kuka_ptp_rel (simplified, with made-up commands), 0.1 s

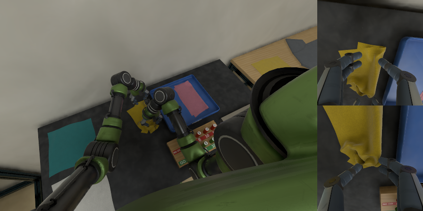R joints -2 -6 117 41 -105 105, 411 -141 60, 0 -1 -100, 0 -100 1, 39, tips 0 -29 146, 12 28 147, -12 27 147. L joints -30 31 67 34 -77 119, 578 -138 60, 0 0 -100, 1 -100 0, 37, tips 0 28 145, 12 -27 147, -12 -27 147. Torso joints 691. Base. Camera 94 -31 821, 45 -22 -86, -43 -90 0

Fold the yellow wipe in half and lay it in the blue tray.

R: PTP_REL {A1 -1.13, A2 -0.27, A3 0.91, A4 -0.11, A5 0.21, A6 1.25}
R: GRIP(60.0)
L: PTP_REL {A1 0.56, A2 -1.32, A3 2.61, A4 -0.28, A5 -0.91, A6 1.05}
L: GRIP(49.8)
